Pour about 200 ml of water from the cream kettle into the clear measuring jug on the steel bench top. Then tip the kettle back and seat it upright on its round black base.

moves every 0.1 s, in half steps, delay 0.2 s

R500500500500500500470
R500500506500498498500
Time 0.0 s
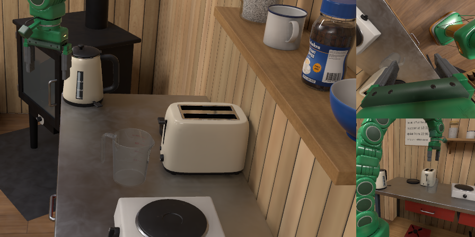C527 R431657599499600500404500528094e370583628

R503502516500494498500
R508506532502488494500
R511512549501480490500
R514514569499474488500
R517518583499470488500
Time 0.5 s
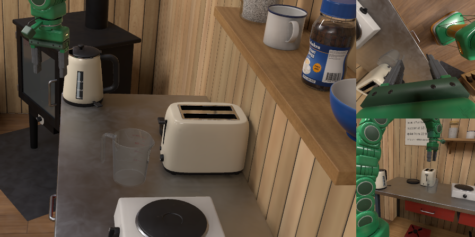C527 R432659604503600500402503521064e369583629

R519520589501468486500
R517520589501466486500
R519520591497466486500
R519518591497466488500e488504545
R517522593497466490500
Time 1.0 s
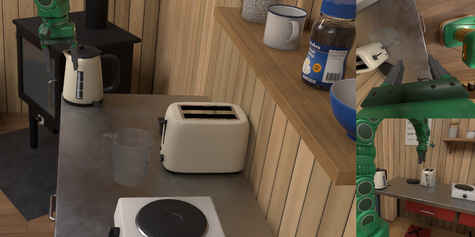C527 R437664626514599502401514492064e363583639

R517524595495464490500
R519520595493464490500
R517520593493464490500
R517522593494464492500
R515524597494464494500
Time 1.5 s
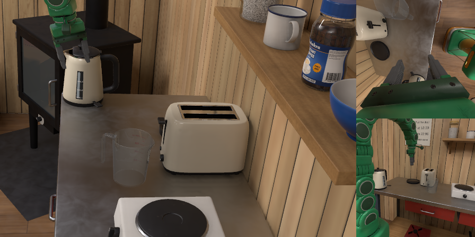C527 R442670651522597503411522460064e362584651

R517524597494466494500
R517524597492466496500e521512555
R517522595492464498500e525514557
R515524595492464498500
R515524595492464500500
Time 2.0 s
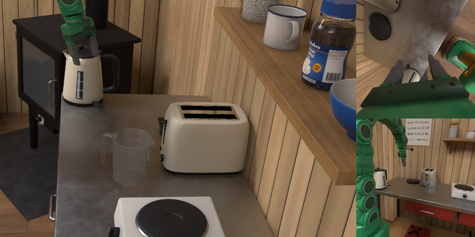C527 R447676677526597503430521432064e366587664

R515524595492464502500
R515524595492466502500
R513524593492466504500
R513522595492464506500
R515524593492464506500
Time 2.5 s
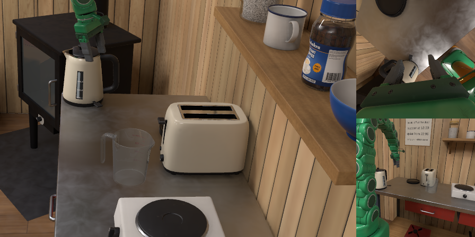C527 R451683703523597503456513411064e375592679

R515526593492466506500
R513522591492466508500
R513526589493466510500
R515522589495466510500
R511522582497468512500
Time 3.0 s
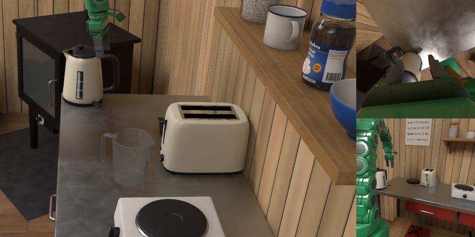C527 R455689728514599502487503401064e388599695

R510516574499472510500
R505516554498480508500
R506508536498486504500
R501506518
hold
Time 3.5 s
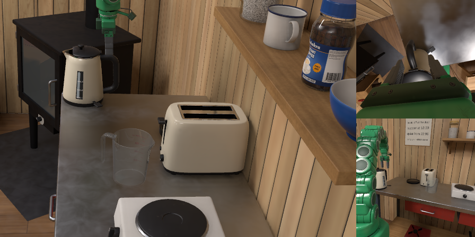C527 R458693747505600501511500401064e400608710

R502500500502500500500
hold
hold
R498504500500500502500
R498510502498498506500
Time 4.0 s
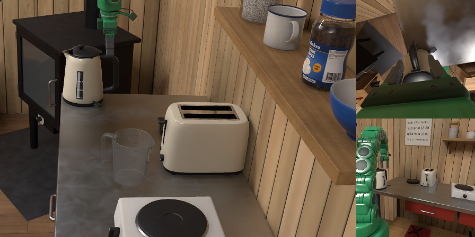C527 R458694748504600501514500401064e401609711

R496524502497498512500
R494536502497498516500
R490544503497498520500
R488550503497496522500
R490550503497496518500
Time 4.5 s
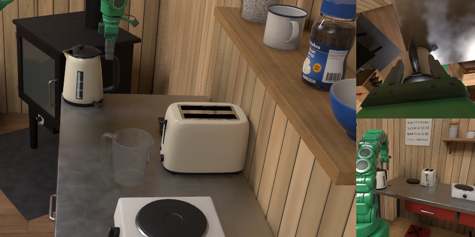C527 R457700749495600499515500401064e406613713

R490544503499498510500
R488540501498500504500
R488538499
R490530497
R492520496
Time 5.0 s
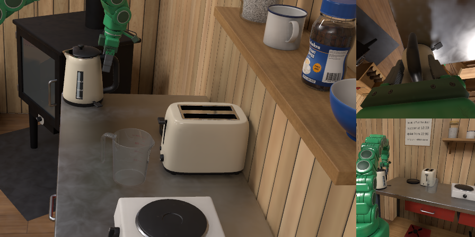C527 R454713749483598497517500401064e413622716

R496510498
hold
hold
hold
hold
R500500500500500500460
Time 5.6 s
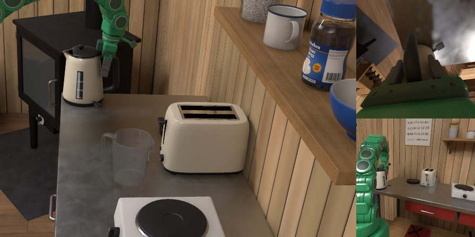C527 R453717749483599497517500401064e413624716

R500500500500500500460
R500498500500500500460
R498500498500500502460
R496500500500500502468
hold
hold
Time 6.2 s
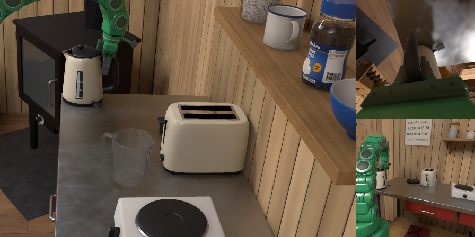C527 R453717749483599497516500401028e413624716

hold
R498492500
R498482500
R498462500
R498446498
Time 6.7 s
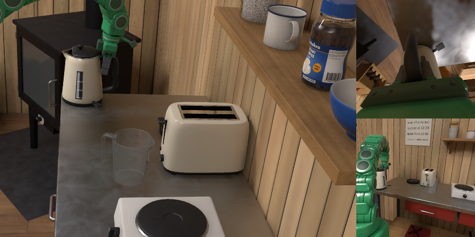C527 R453716749483599497516500401028e413623716

R500448500
R502452500
R500466500
hold
R498494500500500504500
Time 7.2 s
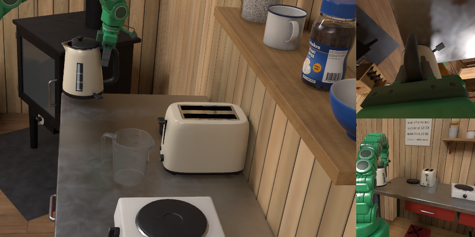C527 R453707749485599497516500401028e410618715

hold
hold
hold
R500490492
R499488482500504506500
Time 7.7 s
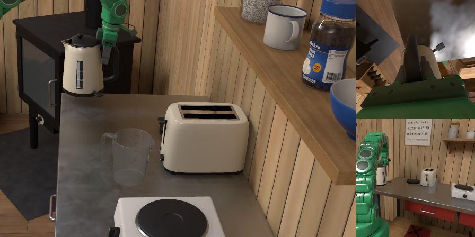C527 R453706749485599498517500401028e410618714

R500488468500508506500
R499486454498512508500
R503484438498516508500
R504482424500520504500
R501478408498522506500
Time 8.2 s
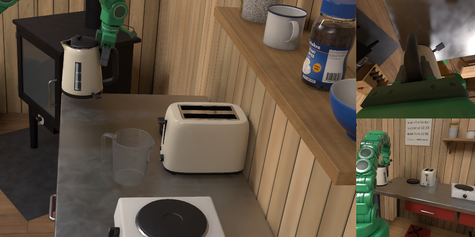C527 R453705742484599499511500401028e410616709

R501478402497522510500
R502482400500524506500
R498482398500526506500
R496480398498524508500e498484428
R498484400500524508500e500488430
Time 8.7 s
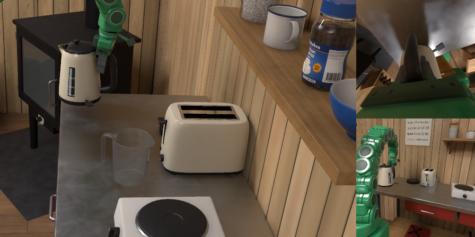C527 R454703718486599503490501401028e407609689

R498486398500526506500e494488424
R496482398500526508500e498490422
R498482400502526506500e496492422
R496486398502526506500
R494486398500524508500
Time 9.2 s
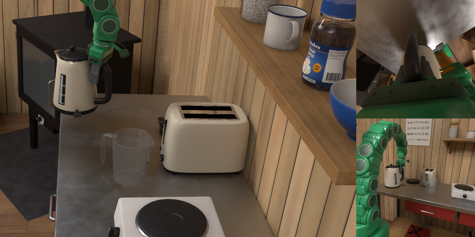C527 R452701691486599505467500406028e404604669

R494486400500524506500
R494486400502526506500
R492486400502526506500
R492484398502526504500
R492484398502526504500
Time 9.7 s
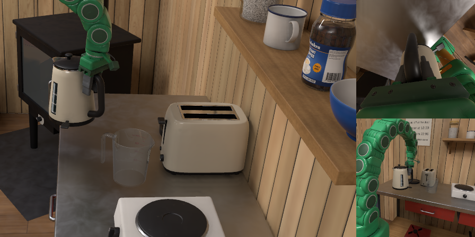C527 R451699663488599509445500417028e399602649

R492486398504526506500
R492488398504526504500e490502430
R490486398502526502500e484502435
R488486398502526506500e488504433
R490488398504526504500e490506432
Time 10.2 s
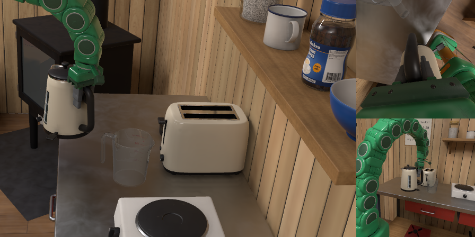C527 R448698635491599511426501433028e393601630

R490488398504528502500e486506433
R486486399504526504500e488508433
R488486400504526504500e490510434
R490488398502528502500e490512436
R492486398504528504500e497514438
